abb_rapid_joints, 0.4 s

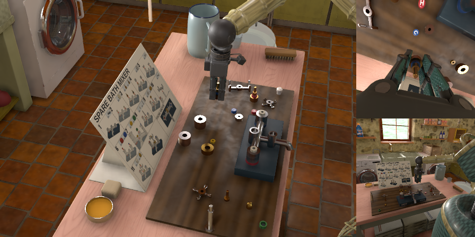R joints 124 45 59 101 -68 -80 -128, 753 -242 969, 1 0 -100, 8 100 0, 28. Torso joints 516. Base. Camera 796 1008 1925, 6 -75 -65, -100 -7 0
MoveAbsJ [124.0,45.1,58.7,100.8,-68.4,-80.3,-128.0], vmax, fine, tool0;
g_MoveTo 27.6;
Set_torso [516.3];
Set_base [0.0,0.0,0.0];

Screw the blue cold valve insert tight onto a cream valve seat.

MoveAbsJ [125.9,46.9,63.4,111.4,-67.5,-82.7,-150.4], vmax, fine, tool0;
g_MoveTo 0.4;
Set_base [0.1,0.0,0.0];
